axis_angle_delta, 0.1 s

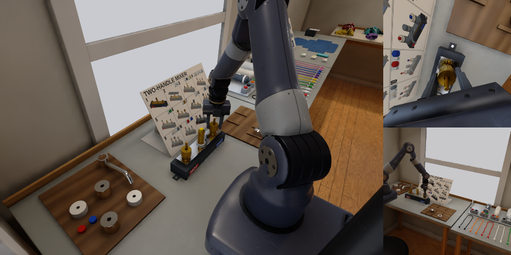R 396 -278 101, 0 0 -100, -82 -57 0, 43. Base. Camera 56 388 655, 45 -65 -61, -81 -59 3

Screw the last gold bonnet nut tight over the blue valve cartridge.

position: 0.0 0.0 0.0; gripper: 2.9
base: 0.0 0.0 0.0
